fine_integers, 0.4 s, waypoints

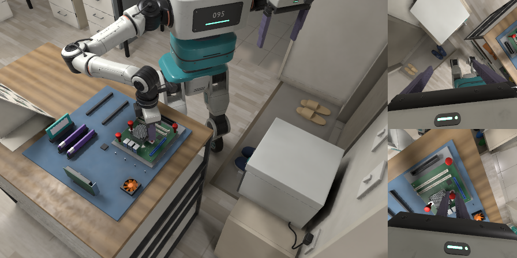R 415 -358 84, 0 0 -100, 100 -4 0, 18. L 346 136 327, 0 0 -100, 0 -100 0, 128. Base. Camera 1029 -497 903, -56 28 -78, 38 92 6
41457,-35783,8428,-22679,-21738,-52,1834,34633,13604,32705,31411,-9,-10,12800,0,0,0

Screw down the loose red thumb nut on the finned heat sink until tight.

41434,-35768,8505,-30110,-8877,-21,35,34641,13674,32661,31410,-5,-14,12800,-34,1,7
